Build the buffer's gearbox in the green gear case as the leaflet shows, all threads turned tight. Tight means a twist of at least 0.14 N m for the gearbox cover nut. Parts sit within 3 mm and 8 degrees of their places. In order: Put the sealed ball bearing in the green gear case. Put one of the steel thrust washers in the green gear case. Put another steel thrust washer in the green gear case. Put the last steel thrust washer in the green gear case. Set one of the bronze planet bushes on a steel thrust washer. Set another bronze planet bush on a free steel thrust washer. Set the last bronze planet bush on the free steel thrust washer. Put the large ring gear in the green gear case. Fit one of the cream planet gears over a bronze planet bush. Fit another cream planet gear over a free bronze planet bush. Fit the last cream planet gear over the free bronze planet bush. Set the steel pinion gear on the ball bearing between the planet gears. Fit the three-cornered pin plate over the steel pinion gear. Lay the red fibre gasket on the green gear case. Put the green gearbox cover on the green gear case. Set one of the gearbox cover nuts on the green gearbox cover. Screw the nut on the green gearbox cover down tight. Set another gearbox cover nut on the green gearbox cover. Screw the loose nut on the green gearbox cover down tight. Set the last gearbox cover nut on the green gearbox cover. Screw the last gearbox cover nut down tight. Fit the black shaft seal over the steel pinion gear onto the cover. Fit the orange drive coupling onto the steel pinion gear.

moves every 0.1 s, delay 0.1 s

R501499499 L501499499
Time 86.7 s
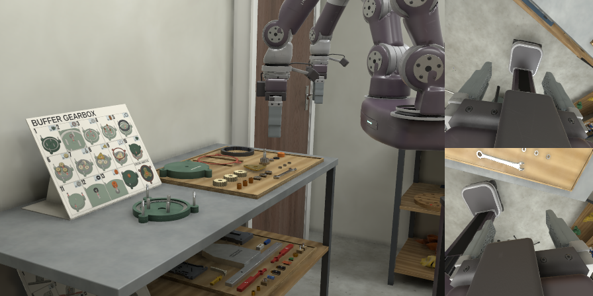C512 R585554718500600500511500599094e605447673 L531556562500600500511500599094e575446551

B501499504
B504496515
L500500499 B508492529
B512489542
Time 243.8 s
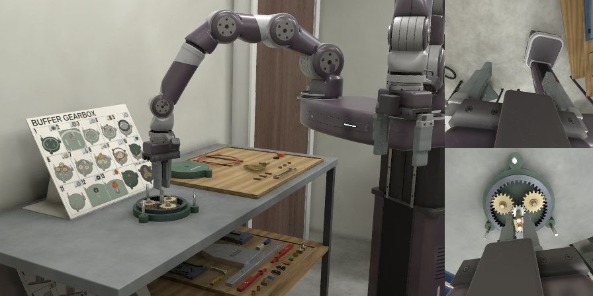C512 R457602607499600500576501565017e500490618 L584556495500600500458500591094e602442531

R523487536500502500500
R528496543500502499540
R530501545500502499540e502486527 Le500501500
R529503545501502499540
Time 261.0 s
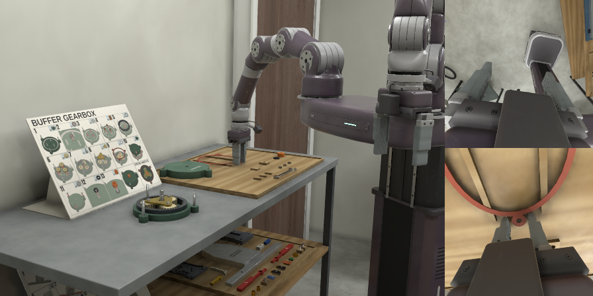C512 R517617746500600500550500587035e537508705 L584556495500600500458500591094e602442531

R501499499
hold
hold
R500498499
R500494499
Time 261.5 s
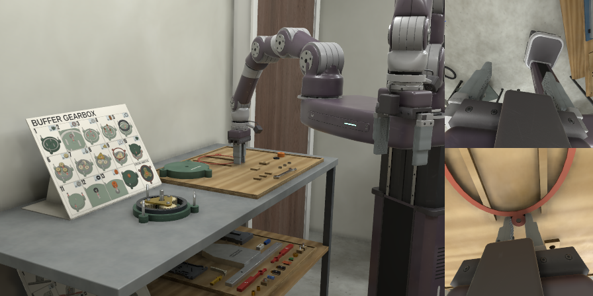C512 R517617746500600500550500587024e538508705 L584556495500600500458500591094e602442531

R500489499
R501483499
R501480499
R501486499
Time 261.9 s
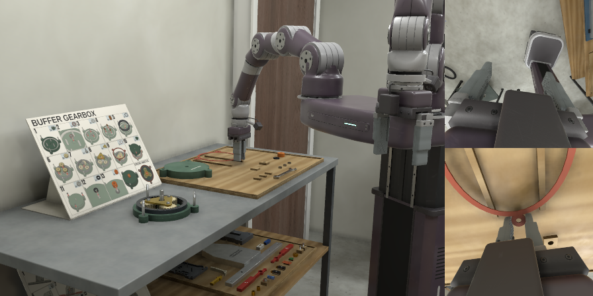C512 R517613746500600500550500587024e538504704 L584556495500600500458500591094e602442531

hold
hold
hold
R496497486501497500500
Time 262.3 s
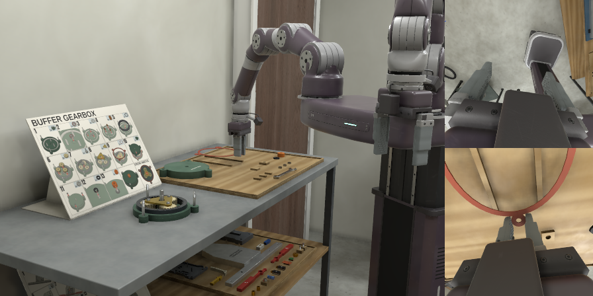C512 R517610746500600500550500587024e538501704 L584556495500600500458500591094e602442531

R492496470501495500500
R490495458500494500500
R488494451499494500500
R487494449499494500500
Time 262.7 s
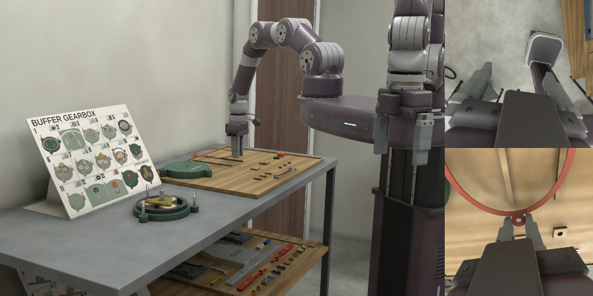C512 R514609735500600501544499590024e534495700 L584556495500600500458500591094e602442531

R487495448499494500500e482480480 Le500501500
R487495448499494500500
R487494448499494501500
R487494448499494501500
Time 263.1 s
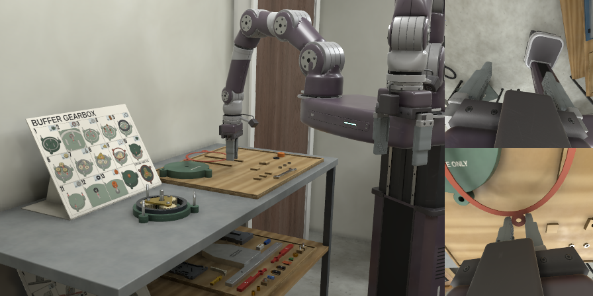C512 R508607712500600501536499593024e526486690 L584556495500600500458500591094e602442531

R487494448499494500500
R487494448499494500500
R486495449499494500500
R487495448499494500500
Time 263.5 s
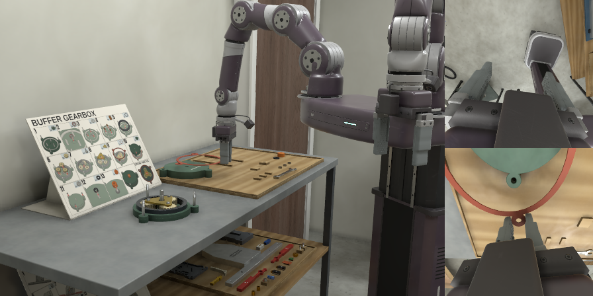C512 R502604687500600500526500597024e516480673 L584556495500600500458500591094e602442531

R487495449500494500500
R487494449500495500500
R487494448499494500500
R486495448499494501500
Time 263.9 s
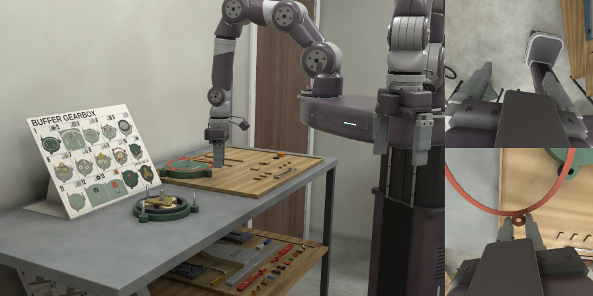C512 R496602664500600501518499598024e510477656 L584556495500600500458500591094e602442531

R486495448499494501500
R486495449499494500500
R486495449499494500500
R486495449499494500500
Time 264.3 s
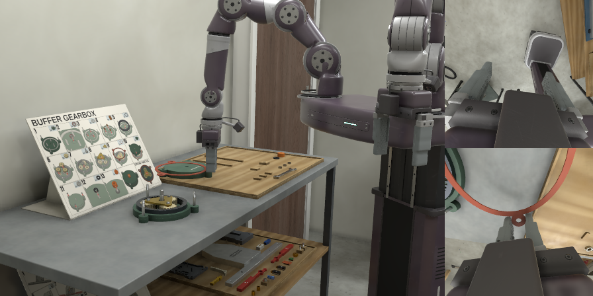C512 R491600644500600501509499600024e507475642 L584556495500600500458500591094e602442531

R486495449499494500500
R487495449499495500500
R487496450499495501500
R489500458499494501500
